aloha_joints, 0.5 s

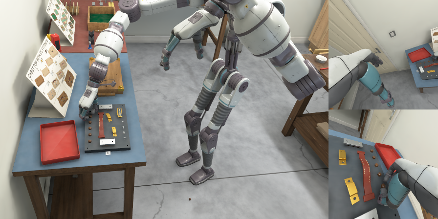R joints 84 28 -105 70 65 -29 30, 827 -66 822, 0 0 -100, 86 50 0, 13, tips 24 35 133, 26 82 135, 9 54 93. L joints 90 65 -42 103 73 -98 29, 646 427 1415, 0 0 -100, -100 0 0, 119, tips 21 14 152, 30 -130 154, 6 -130 154. Torso joints 555. Base. Camera 1181 1109 1906, -45 -63 -64, -86 51 10
[1.573, 1.128, -0.726, 1.803, 1.279, -1.716, 0.512, 1.00, 0.021, 0.014, 0.152, 0.030, -0.130, 0.154, 0.006, -0.130, 0.154, 1.473, 0.482, -1.840, 1.225, 1.127, -0.515, 0.516, 0.11, 0.024, 0.035, 0.133, 0.026, 0.082, 0.135, 0.009, 0.054, 0.093, 0.555, 0.000, 0.000, 0.000]

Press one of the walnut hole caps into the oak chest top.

[1.573, 1.128, -0.726, 1.803, 1.278, -1.716, 0.512, 1.00, 0.021, 0.014, 0.152, 0.030, -0.130, 0.154, 0.006, -0.130, 0.154, 1.473, 0.483, -1.840, 1.226, 1.124, -0.514, 0.518, 0.04, 0.024, 0.040, 0.133, 0.026, 0.074, 0.135, 0.009, 0.054, 0.093, 0.555, 0.000, 0.000, 0.000]
